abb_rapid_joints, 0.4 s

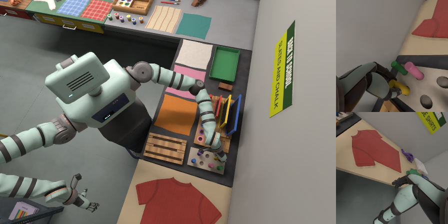R joints 9 134 -26 140 73 -27 77, 345 -364 173, -12 0 -99, 99 0 -12, 81, tips 13 -10 103, 18 89 104, 3 90 105. L joints 60 52 -52 79 66 -70 65, 639 274 75, -1 0 -100, -100 -7 1, 16, tips 13 -25 104, 17 -54 105, 4 -52 106. Torso joints 245. Base. Camera 546 46 1049, -30 19 -93, 66 75 -6
T_ROB_R: MoveAbsJ [8.5,134.4,-26.2,139.7,72.7,-27.0,76.5], vmax, fine, tool0;
T_ROB_R: g_MoveTo 80.6;
T_ROB_R: Set_thumb [12.6,-10.3,103.3];
T_ROB_R: Set_index [17.8,89.0,104.3];
T_ROB_R: Set_middle [3.4,89.6,105.3];
T_ROB_L: MoveAbsJ [59.7,52.0,-51.6,78.8,65.9,-70.4,65.3], vmax, fine, tool0;
T_ROB_L: g_MoveTo 15.7;
T_ROB_L: Set_thumb [13.0,-24.6,104.4];
T_ROB_L: Set_index [17.5,-53.5,105.4];
T_ROB_L: Set_middle [3.7,-52.4,105.7];
Set_torso [245.2];
Set_base [0.0,0.0,0.0];

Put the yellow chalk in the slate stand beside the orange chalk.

T_ROB_L: MoveAbsJ [61.1,53.3,-50.8,80.3,68.4,-73.0,65.7], vmax, fine, tool0;
T_ROB_L: g_MoveTo 0.6;
T_ROB_L: Set_thumb [13.6,-34.9,101.6];
T_ROB_L: Set_index [17.1,-47.8,103.9];
T_ROB_L: Set_middle [3.9,-48.8,104.2];
Set_base [0.0,0.1,0.0];
